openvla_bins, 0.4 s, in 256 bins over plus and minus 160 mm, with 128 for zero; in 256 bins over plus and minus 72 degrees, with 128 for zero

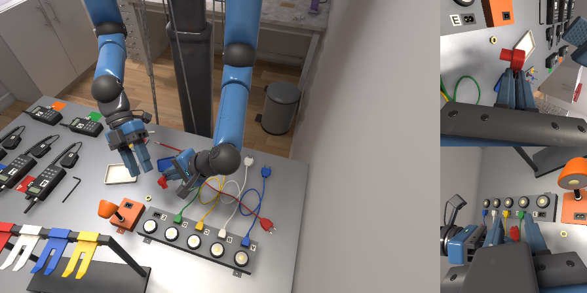R -208 60 658, 36 93 7, -86 31 40, 35. L -149 80 731, -72 22 66, -49 -83 -26, 6. Base. Camera 760, 0 -63 -78

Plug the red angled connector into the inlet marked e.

139 139 133 126 127 127 95 127 128 128 128 128 129 0 128 128 128
